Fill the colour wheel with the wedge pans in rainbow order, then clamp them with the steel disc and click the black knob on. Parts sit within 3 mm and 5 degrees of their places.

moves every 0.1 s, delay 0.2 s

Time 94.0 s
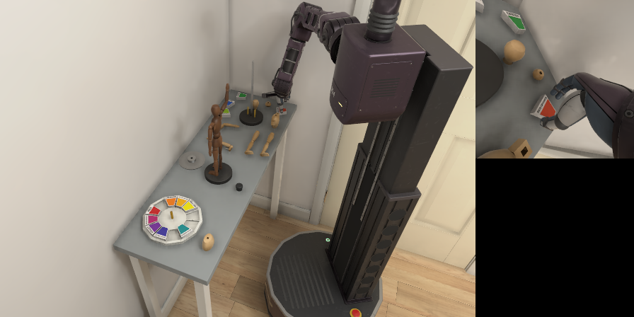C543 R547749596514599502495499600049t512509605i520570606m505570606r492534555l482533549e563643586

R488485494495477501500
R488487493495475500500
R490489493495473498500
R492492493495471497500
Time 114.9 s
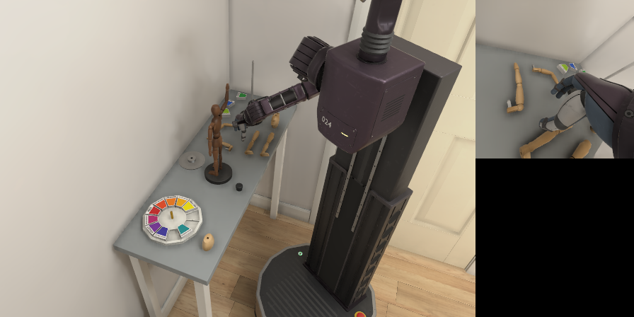C543 R501746550493600501471497596050t513508605i520571606m505571605r492534555l482533550e573675533

R478498562500512500500e462495514
R480498560500511500500
R483498554499510500500
R485499548499508501500
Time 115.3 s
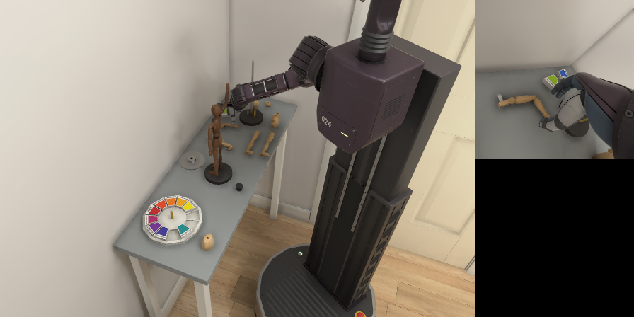C543 R492746574494600501487498599050t513508605i520571606m505571605r492534555l482533550e559673539

R488500537500506501500
R492501525500504501500
R496500513
hold
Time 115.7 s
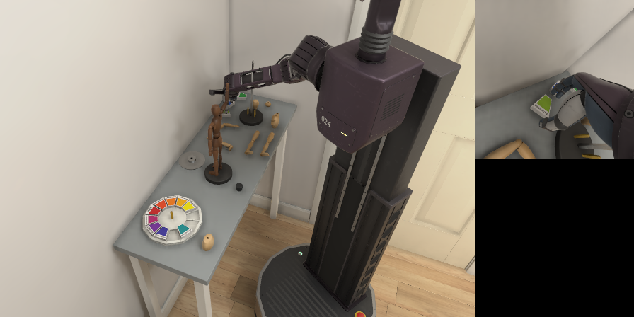C543 R487746590493600499496500600050t513508605i520571606m505571605r492534555l482533550e547673540

hold
hold
hold
R500501498
R501503498
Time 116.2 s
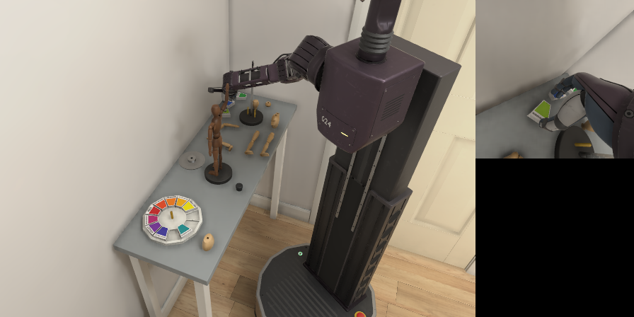C543 R487746592493600500496500600050t513508605i520571606m505571605r492534555l482533550e546672540

R501509498
R501514498500501500500
R501517498
R500516498t500504499i500497499m500495500
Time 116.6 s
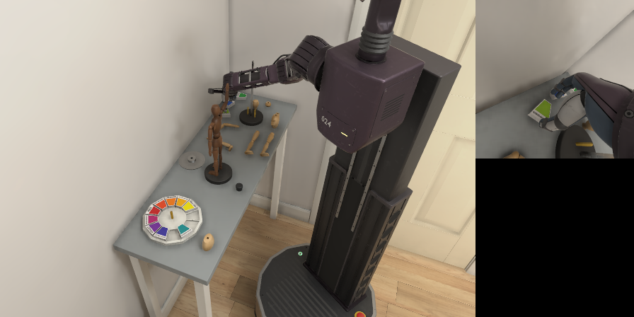C543 R487749592493600500496500600050t513508605i520571606m505571605r492534555l482533550e544674539

R500511498
R500506498t500504500i500496500m500495500
R501502499t500505500i500495500m500495500
Ri500495500m500495500
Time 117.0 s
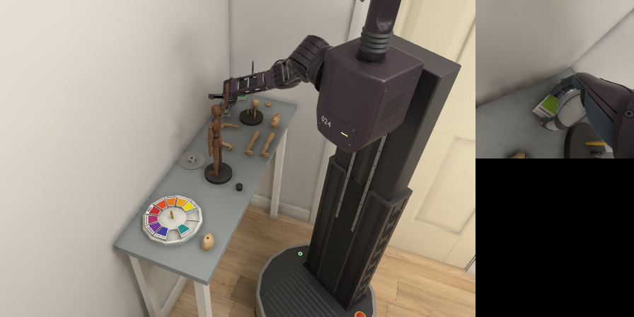C543 R487754591493600499497500600043t513511604i520568605m505567605r492534555l482533550e541676536

Rt499499500i500495500m500499500
R500498498t500504500i500499500m500499500
R500488495500498499500t500512499i500496500m500496499r500501498l500500499
R502478491500495498500t501519497i499494499m500492498r500500497l500500498
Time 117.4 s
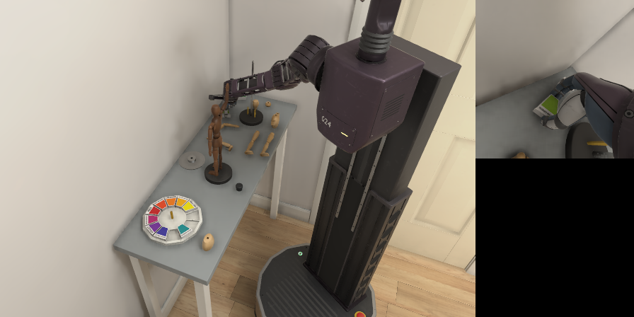C543 R487755591493600500497500600040t513511605i520564605m505564605r492534555l482533550e541677536

R506472480500491498500t501519496i499492498l501500498e531484514
R511474468500489498500t502519496i499489498m500489497r500500498l501500498e538484512
R516477455500487498500r500500498l501501498e543486507
R520482445500485498500r500500498l500500498e546495497
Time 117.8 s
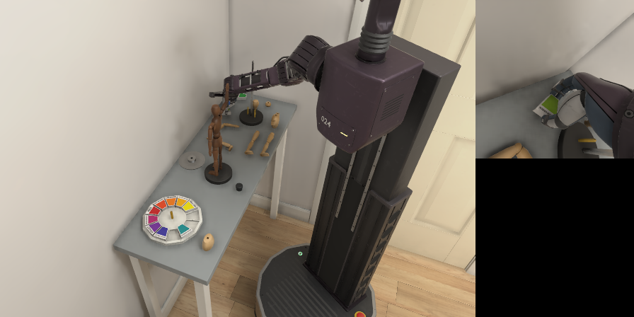C543 R489747587495600499489500599037t513515605i520565605m505564605r492534553l482533548e552672541

R522487438501483498500r500500498l500500498
R523491434501481499500
R524494432501480499500r500500498l500500498e537495491
R524497431500480499500e533495490
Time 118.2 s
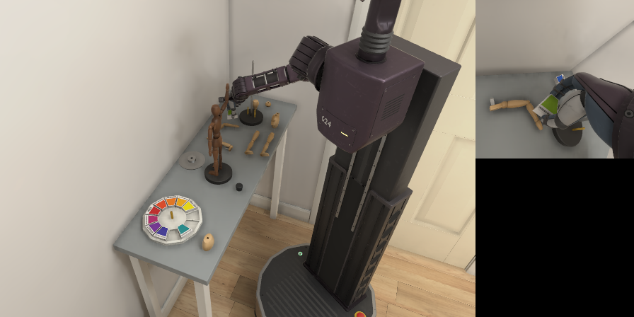C543 R496741567498600500470499595037t513514605i520564605m506564605r492534550l482533546e570670539

R524499430501480498500e528497489
R523501431501480498500m499490497r499501499l500501499e525501486
R523502431501480498500e523504484
R522502434501481499500e520506483
